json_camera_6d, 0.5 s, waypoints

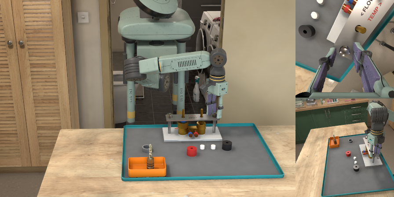R 291 59 1857, 1 92 38, -53 -32 79, 40. Base. Camera 879, 0 -92 -38
{"arm": {"position": [0.291, 0.059, 1.857], "rotation": [-0.850, 0.207, -0.485, -0.527, -0.321, 0.787], "gripper": 0.040}, "base": [0.000, 0.000, 0.000]}

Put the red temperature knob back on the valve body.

{"arm": {"position": [0.281, 0.026, 1.832], "rotation": [-0.715, 0.267, -0.646, -0.699, -0.273, 0.661], "gripper": 0.040}, "base": [0.000, 0.000, 0.000]}
